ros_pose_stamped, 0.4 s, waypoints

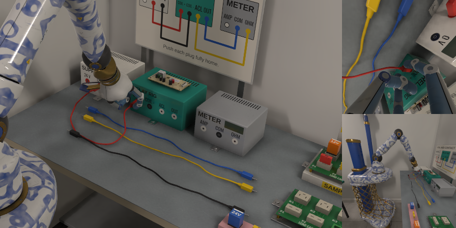R 613 62 48, 54 0 -84, 84 -1 54, 31, tips 0 27 106, 20 9 145, -20 9 145. Base. Camera -469 -754 863, 72 45 -53, 55 -83 6
pose: {position: {x: 0.6133, y: 0.0620, z: 0.0482}, orientation: {x: 0.682, y: 0.676, z: 0.197, w: 0.197}}
gripper: {position: 0.0310}
thumb: {thumb_x: 0.0000, thumb_y: 0.0268, thumb_z: 0.1058}
index: {index_x: 0.0197, index_y: 0.0093, index_z: 0.1451}
middle: {middle_x: -0.0199, middle_y: 0.0089, middle_z: 0.1451}
base: {forward: 0.0000, left: 0.0000, turn_left: 0.000}

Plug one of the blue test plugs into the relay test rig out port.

pose: {position: {x: 0.6113, y: 0.0613, z: 0.0519}, orientation: {x: 0.682, y: 0.676, z: 0.197, w: 0.197}}
gripper: {position: 0.0324}
thumb: {thumb_x: 0.0000, thumb_y: 0.0268, thumb_z: 0.1073}
index: {index_x: 0.0195, index_y: 0.0113, index_z: 0.1464}
middle: {middle_x: -0.0196, middle_y: 0.0112, middle_z: 0.1470}
base: {forward: 0.0003, left: 0.0000, turn_left: 0.000}
